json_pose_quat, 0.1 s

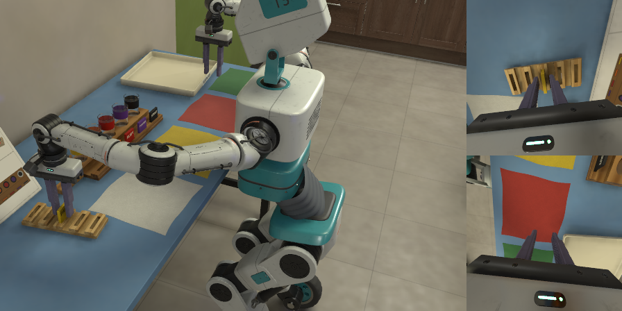R 397 -316 148, 1 0 -100, 100 1 1, 40. L 493 498 46, 0 0 -100, 99 15 0, 28. Base. Camera -295 1360 961, 28 -79 -55, -93 -36 4
{"right": {"position": [0.397, -0.316, 0.148], "rotation": [0.003, 0.703, 0.711, 0.002], "gripper": 0.040}, "left": {"position": [0.493, 0.498, 0.046], "rotation": [0.001, 0.653, 0.757, 0.000], "gripper": 0.028}, "base": [0.000, 0.000, 0.000]}

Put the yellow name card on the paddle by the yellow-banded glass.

{"left": {"gripper": 0.000}}
